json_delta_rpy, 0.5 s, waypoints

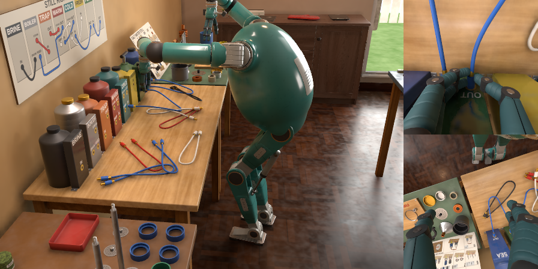R 326 -177 301, 1 0 -100, 0 100 0, 126, tips 0 -75 146, 12 74 147, -12 74 147. L 592 116 69, 6 3 -100, -23 97 1, 7, tips 0 14 144, 12 -9 146, -12 -11 146. Base. Camera -459 1879 821, 34 -82 -45, -93 -37 -2

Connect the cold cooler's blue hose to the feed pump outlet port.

{"right": {"position": {"x": 1.5, "y": 0.2, "z": -0.3}, "rotation": {"roll": 0.0, "pitch": 0.1, "yaw": 0.0}}, "left": {"position": {"x": 2.2, "y": 1.3, "z": 0.2}, "rotation": {"roll": -0.3, "pitch": -0.8, "yaw": 0.2}, "grip": 0.23, "thumb": {"thumb_x": 0.0, "thumb_y": 10.3, "thumb_z": 2.0}, "index": {"index_x": 0.0, "index_y": -15.7, "index_z": 1.7}, "middle": {"middle_x": 0.0, "middle_y": -12.1, "middle_z": 0.5}}, "base": {"forward": 0.1, "left": 0.0, "turn_left": 0.0}}
